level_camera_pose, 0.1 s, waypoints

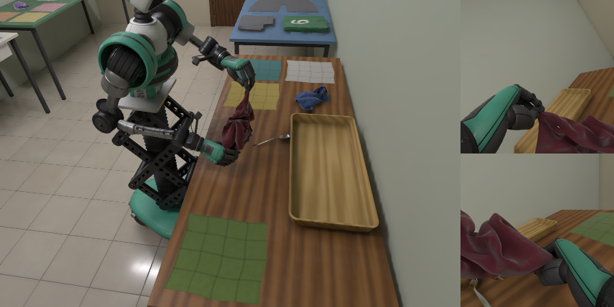R -7 808 925, 75 54 39, 52 -11 -85, 0, tips 16 50 120, 22 58 126, 4 54 124, -12 51 122, -27 53 109. L 40 582 1024, 42 84 -34, -65 54 53, 0, tips 15 -59 116, 25 -58 126, 4 -53 124, -12 -49 121, -27 -51 110. Base. Camera 1680, -2 66 75, 100 3 0
R498702481575554539552489415000t500500500i500500500m500500500r500500500l500500500 L510645506542584466435554553000t500500500i500500500m500500500r500500500l500500500 B500500500

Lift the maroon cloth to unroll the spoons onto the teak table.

R497701476568567531556481419000t504524485i497476490m500493497r500499500l500499500 L510651512542585467434553553000t505486490i494523490m501508496r500499500l499499500 B501500500
